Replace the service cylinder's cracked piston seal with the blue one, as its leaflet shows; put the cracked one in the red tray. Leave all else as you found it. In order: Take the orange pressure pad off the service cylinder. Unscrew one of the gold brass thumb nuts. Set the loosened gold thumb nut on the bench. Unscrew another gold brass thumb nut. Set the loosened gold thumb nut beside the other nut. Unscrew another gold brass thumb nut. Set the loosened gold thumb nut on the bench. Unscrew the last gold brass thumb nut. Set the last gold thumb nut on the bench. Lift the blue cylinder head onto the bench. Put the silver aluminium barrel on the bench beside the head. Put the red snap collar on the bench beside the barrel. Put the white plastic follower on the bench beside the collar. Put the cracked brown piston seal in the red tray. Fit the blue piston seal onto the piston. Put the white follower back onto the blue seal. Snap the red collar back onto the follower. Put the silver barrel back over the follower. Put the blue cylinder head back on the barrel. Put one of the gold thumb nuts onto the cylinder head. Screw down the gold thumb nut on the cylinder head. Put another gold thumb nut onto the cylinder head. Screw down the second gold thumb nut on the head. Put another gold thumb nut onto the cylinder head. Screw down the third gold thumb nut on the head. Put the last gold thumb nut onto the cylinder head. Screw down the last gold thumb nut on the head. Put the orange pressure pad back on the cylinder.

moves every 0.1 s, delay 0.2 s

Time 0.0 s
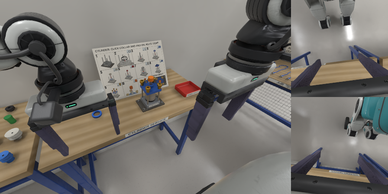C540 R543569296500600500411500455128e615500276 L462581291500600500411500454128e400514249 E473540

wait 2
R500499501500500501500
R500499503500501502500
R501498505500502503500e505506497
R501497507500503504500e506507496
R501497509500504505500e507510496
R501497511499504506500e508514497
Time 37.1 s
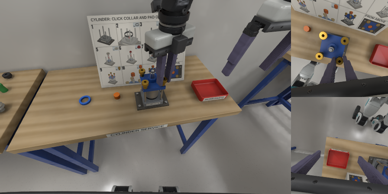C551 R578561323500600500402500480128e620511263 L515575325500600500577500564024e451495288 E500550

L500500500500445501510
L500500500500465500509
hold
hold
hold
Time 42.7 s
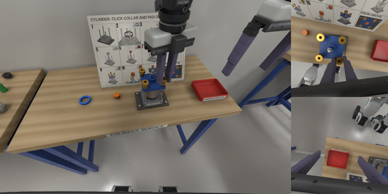C551 R578561323500600500402500480128e620511263 L515574324500600500589500545023e450497289 E500550

L499500500500440501500
L499500500500445501510
L499500500500466501500
L499500500499487501500
hold
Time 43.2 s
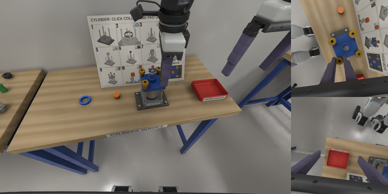C551 R578561323500600500402500480128e620511263 L515574325500600500495500600023e454490284 E500550

hold
hold
hold
hold
L501500500501525500500
L501500500501550499500
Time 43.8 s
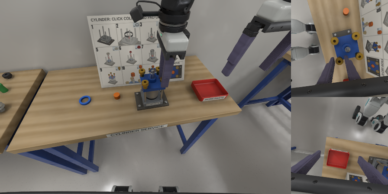C551 R578561323500600500402500480128e620511263 L515574324500600499490501599033e455490283 E500550

L500500500500559500500
L500500500500560500500e494510508
L500500500500560500500
L500500500500560500500
L500501500500560500500
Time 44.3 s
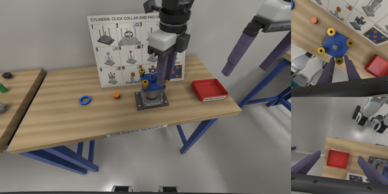C551 R578561323500600500402500480128e620511263 L515574324500600500574500568033e451494287 E500550

L500500500500559500500
L500500500500559500500
L500500500500559500500
L500500500500559500500e497509505
L500500500500560500500
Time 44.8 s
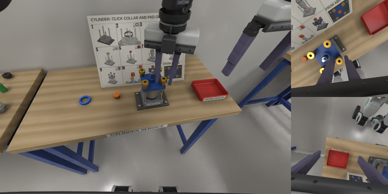C551 R578561323500600500402500480128e620511263 L515574324500600500593500463033e448501291 E500550

L500500500500560500500
L500501500499559500500
L500500500499559500500
L500500500500560500500e499507503
L500500500500560500500
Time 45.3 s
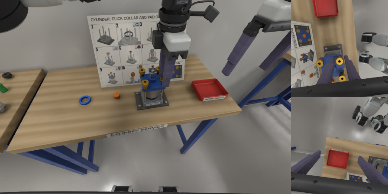C551 R578561323500600500402500480128e620511263 L515574324500600500508500400033e446507294 E500550

L500500499500559500500
L500500500500559500500
L500500500500560500500
L500500500500560500500
L500501500500555500467
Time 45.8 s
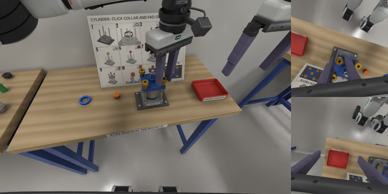C551 R578561323500600500402500480128e620511263 L515574324500600500413500450033e445511296 E500550

L500500500500534500500
L500500500500513500500
hold
hold
hold
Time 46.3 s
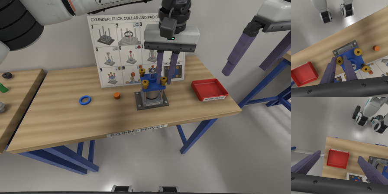C551 R578561323500600500402500480128e620511263 L515574324500600500401500513024e445514297 E500550

L500500500500495500500
L500500500500474500500e501493498
L500500500500453500500
L500500500500443500500
L500500500500441500500
L500500500500440500500
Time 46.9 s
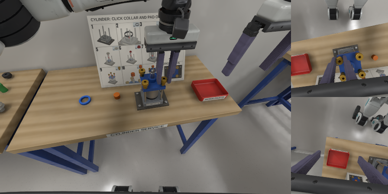C551 R578561323500600500402500480128e620511263 L515574324500600500403500476024e445512296 E500550

L500500500500440500500
L500500500500440501500e502489495
L500500500500441500500
L500500500500441500500
L500500500500440500500
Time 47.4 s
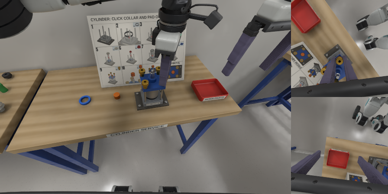C551 R578561323500600500402500480128e620511263 L515574324500600500479500402024e446508294 E500550

L500500500500440500500
L500500500500441500500e504488494
L500500500500441500500
L500500499500440500500
L500500499500440500500
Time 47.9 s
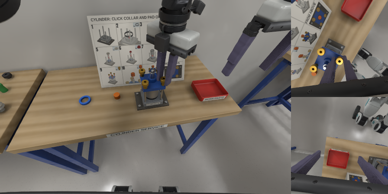C551 R578561323500600500402500480128e620511263 L515574325500600500572500430024e447503292 E500550

L500500499500441500500
L500500499500441500500
L500500499500440500500e508487491
L500499499500440500500
L501499499500441500500
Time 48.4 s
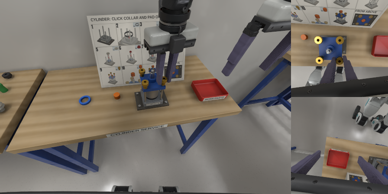C551 R578561323500600500402500480128e620511263 L515574325500600500590500544024e449497289 E500550

L501498499500441500500
L501498500500444500500
L501498500500465500500
L500498500500488500500
hold
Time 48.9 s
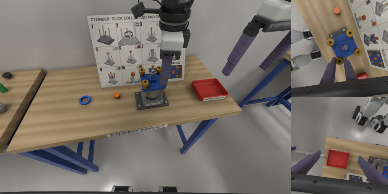C551 R578561323500600500402500480128e620511263 L515573324500600500501500600024e454491283 E500550

hold
L500496500
L499491500500503500500
L494484497500517500500
L486480493500532500500
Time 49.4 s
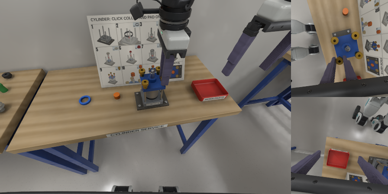C551 R578561323500600500402500480128e620511263 L515572324500600500490500600024e454490283 E500550

L473482488500542500500
L462487483499547500500
L456496480499551500500e448495496
L455505479499554500500
L457514479499556501500
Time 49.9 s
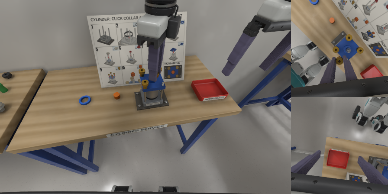C551 R578561323500600500402500480128e620511263 L504564319500600500549499587024e439486282 E500550

L459522481500557501500
L464530483499558501500
L470536486499558500500e466526504
L476541489499556500500
L482544491500555500500
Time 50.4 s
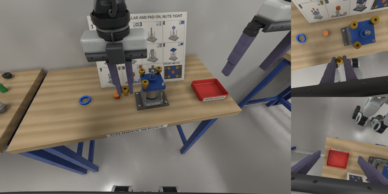C551 R578561323500600500402500480128e620511263 L481573309500600500600500500024e413493281 E500550

L488543494500553500500
L492539497500550500500e494524508
L496532498500545500500
L498525499500539500500
L500517500500523500500
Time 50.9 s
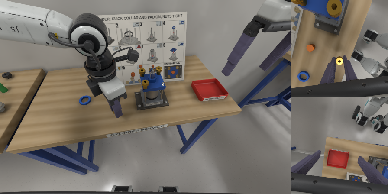C551 R578561323500600500402500480128e620511263 L472596305500600500553500415024e403508285 E500550

L500511500500508500500
L500505500
hold
hold
L500502500500500500512
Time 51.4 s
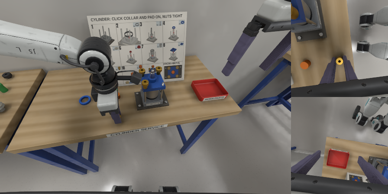C551 R578561323500600500402500480128e620511263 L472604304500600500518500402024e403514288 E500550

hold
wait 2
L500502500500499500500
hold
L500498499
L500489500
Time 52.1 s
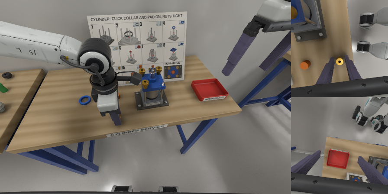C551 R578561323500600500402500480128e620511263 L472604304500600500518500402036e403514287 E500550

L500478501500501500497
L503465504500510500500
L506457508500521500500
L511455516499530500500e511485500
L516457523499536501500
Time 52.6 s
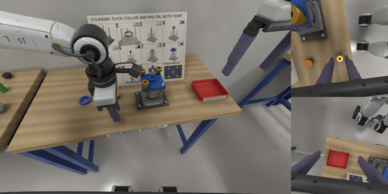C551 R578561323500600500402500480128e620511263 L472598305500600500516500401036e402510286 E500550

L521461529500541501500
L524467533500546500500
L526473537500550500500
L527479538500552500500
L526487536501552500500e539505511
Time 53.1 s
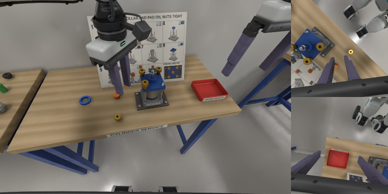C551 R578561323500600500402500480128e620511263 L482573318500600499445500416033e413506289 E500550

L522496532501552500500e535506508
L516506524501550500500
L511513516501548499500
L505517509501544499500
L501517503501540500500
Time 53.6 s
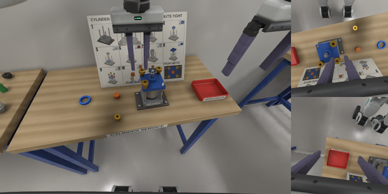C551 R578561323500600500402500480128e620511263 L493567335500600499401500488033e432510295 E500550

L500513500501533500500
L500508500501526500500
L500504501501515500500
hold
L500500500
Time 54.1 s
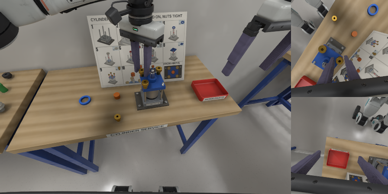C551 R578561323500600500402500480128e620511263 L495575337500600500418500558033e433516297 E500550

hold
L500500500500499500467
hold
hold
hold
hold
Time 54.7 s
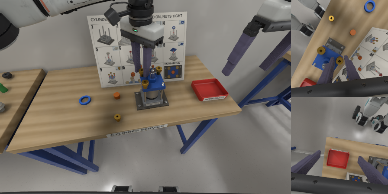C551 R578561323500600500402500480128e620511263 L495575338500600500423500564024e433516297 E500550

hold
L500500500500496500500
L500500500500475500500
L500500500500453500500
L500500500500443500500e501492498
L500500500500441500500
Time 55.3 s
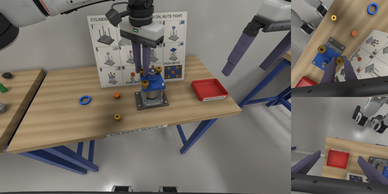C551 R578561323500600500402500480128e620511263 L495575338500600500414500551024e433516297 E500550

L500500500500440500500
L500500500500440500500
L500500500500440500500
L500500500500440500500e501491497
L500500500500441500500
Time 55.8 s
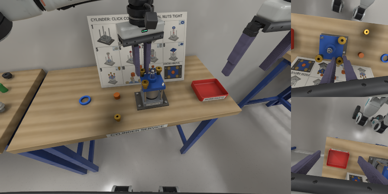C551 R578561323500600500402500480128e620511263 L495575338500600500410500456024e433513296 E500550

L500500500500441500500
L500500500500440500500
L500500500500440500500
L500500500500441500500e503489496
L500500500500441500500
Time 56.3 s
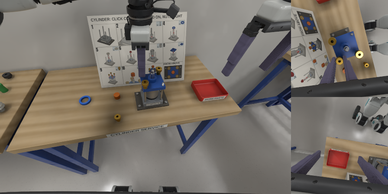C551 R578561323500600500402500480128e620511263 L495575338500600500511500401024e434509295 E500550

L500500500500440500500
L500500500500440500500
L500500500500440500500
L500500500500440501500
L500500500500441501500e507489494
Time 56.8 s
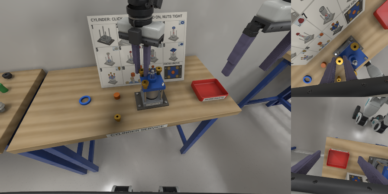C551 R578561323500600500402500480128e620511263 L495575338500600500594500467024e435504293 E500550

L500500500500441500500
L500500500500440500500
L499500500500440501500
L499500500500441501500
L499500500500441501500e510488492
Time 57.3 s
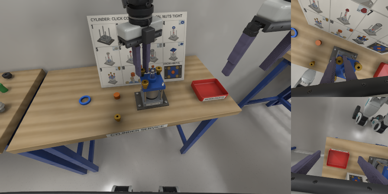C551 R578561323500600500402500480128e620511263 L495575338500600500571500571024e438498290 E500550

L499500500500440501500
L499500500500444501510
L499500500500465500500
hold
hold
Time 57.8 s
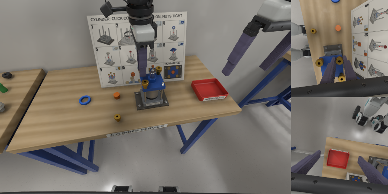C551 R578561323500600500402500480128e620511263 L495575338500600500469500595024e442492287 E500550

hold
hold
hold
L501500500499525500500
L501500500499550500500
L500500500500559500500
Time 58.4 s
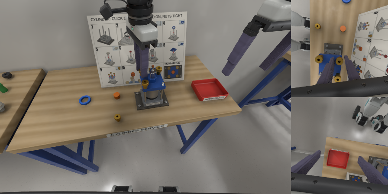C551 R578561323500600500402500480128e620510263 L495575338500600500459500591034e442492286 E500550

L500500500501559500500
L500500500500559500500
L500500500500559500500e495508505
L500500500500560500500
L500500500500560500500
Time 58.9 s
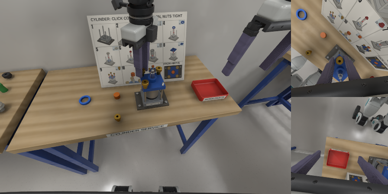C551 R578561323500600500402500480128e620511263 L495575338500600500558501582034e439498290 E500550

L500501500500559500500
L500501500500559500500
L500500500499560499500
L500500500499560500500e497508503
L500500500500559500500
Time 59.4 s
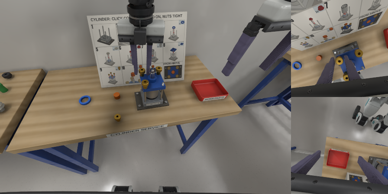C551 R578561323500600500402500480128e620511263 L496575337499600500599501484034e436503293 E500550

L500500500500559500500
L500500500500559499500
L500500500500560499500
L500500500500560500500
L500500500500560501500e501505502
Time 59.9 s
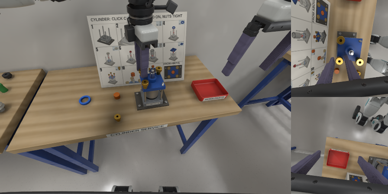C551 R578561323500600500402500480128e620511263 L495575337500600500528500404034e434508295 E500550

L500500500499559500500
L500500500499559500500
L500501500500559500500
L500500500500556500466
L500500500500535500500
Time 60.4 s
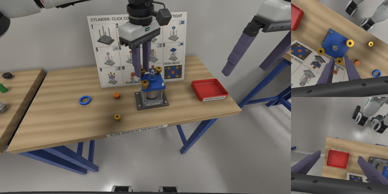C551 R578561323500600500402500480128e620511263 L495575337500600499426499433034e433512296 E500550

L500500501500512500500
hold
hold
hold
L500500500500496500500
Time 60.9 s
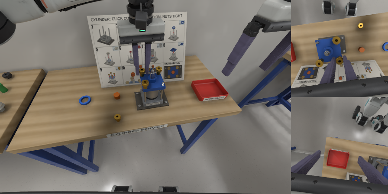C551 R578561323500600500402500480128e620511263 L495575338500600500402500480024e433514297 E500550

L500500500500475500500e501494498
L500500500500453500500
L500500500500443500500
L500500500500441500500
L500500500500440500500
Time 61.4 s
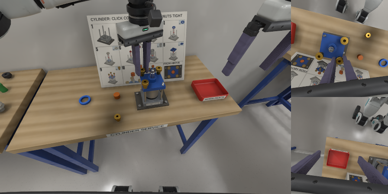C551 R578561323500600500402500480128e620510263 L495575338500600500422500438024e433512296 E500550

L500500500500440501500
L500500500500440501500e503491497
L500500500500441500500
L500500500500441500500
L500500500500440501500
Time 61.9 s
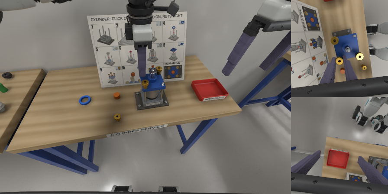C551 R578561323500600500402500480128e620510263 L495575338500600500511500401024e434509295 E500550

L500500500500440501500e505489495
L500500500500440500500
L500500500500441501500
L500500500500441501500
L500500500500440501500
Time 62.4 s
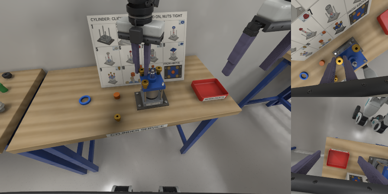C551 R578561323500600500402500480128e620511263 L495574338500600499598500478024e435504293 E500550

L500500500500440501500e507487494
L500500500500441501500
L500500500500441501500
L500500500500440501500
L500500500500440501500
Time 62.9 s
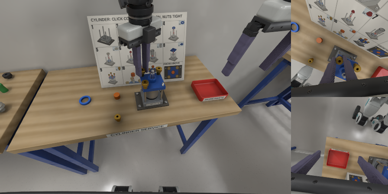C551 R578561323500600500402500480128e620511263 L496575338501600500563500578024e438498290 E500550

L500500500500441501500
L500500500499445501510
L500500500499465501509
hold
L500500500500498500500
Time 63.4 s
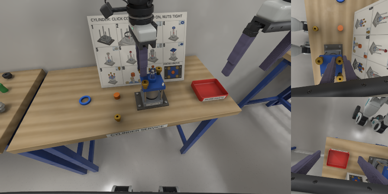C551 R578561323500600500402500480128e620511263 L496575338500600500463500593024e442493287 E500550

hold
hold
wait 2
L500500499500525500500
L500501499500550500500
L499501500500559500500
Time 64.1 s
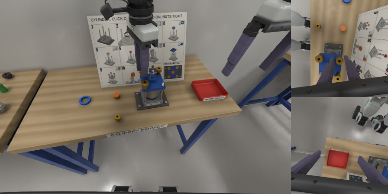C551 R578561323500600500402500480128e620511263 L496575338500600500459500591033e442493287 E500550

L499500501500560500500e495508505
L500500500500560500500
L500500500500559500500
L500500500500559500500
L500500500500560500500
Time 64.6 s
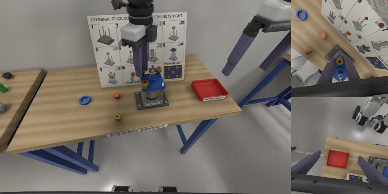C551 R578561323500600500402500480128e620511263 L495575337500600500558500581033e439497290 E500550

L500500500500560500500
L500500500500559500500
L500500500499559500500
L500500500499560500500
L500500500500560499500e497506503
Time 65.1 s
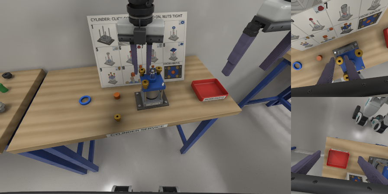C551 R578561323500600500402500480128e620511263 L495575337500600500600500494033e435503293 E500550

L500500500500559499500
L500500500500559500500
L500501500500560500500
L501500500500560500500
L500500500499559500500
